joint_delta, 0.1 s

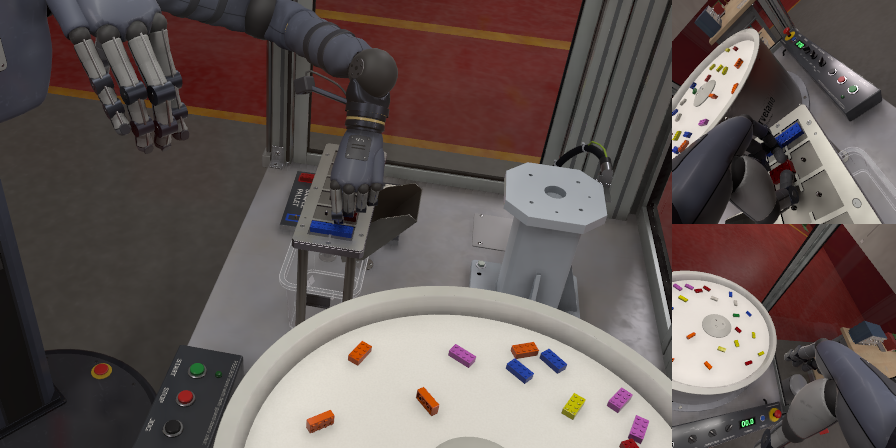R joints 118 10 -80 65 -102 94 -126, 612 -10 1378, 0 0 -100, 100 0 0, 96, tips 15 -12 123, 21 106 124, 4 106 125, -13 107 122, -28 104 102. L joints 12 64 -10 97 92 -69 -46, 477 392 974, 0 0 -100, -60 80 0, 4, tips 18 -33 108, 18 -59 109, 7 -45 63, -10 -43 55, -22 -42 50. Torso joints 784. Base. Camera 1146 -297 1721, -55 56 -62, 68 73 6

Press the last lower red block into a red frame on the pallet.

R500502500505500501502500 L502505503505502497504496t502477484i505521483m500500500r500500500l500500500 B500500500
